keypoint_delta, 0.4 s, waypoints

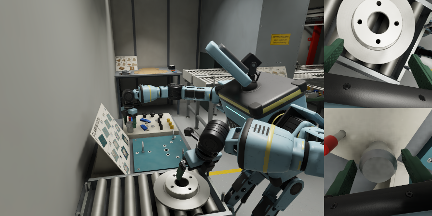R -223 568 1245, 0 100 1, 76 1 -65, 76. L 107 453 591, -18 89 42, 91 0 40, 110. Base. Camera 622, 0 34 94, 100 1 0

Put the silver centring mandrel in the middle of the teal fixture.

R500498500525501478475500521 L500500500 B500500500
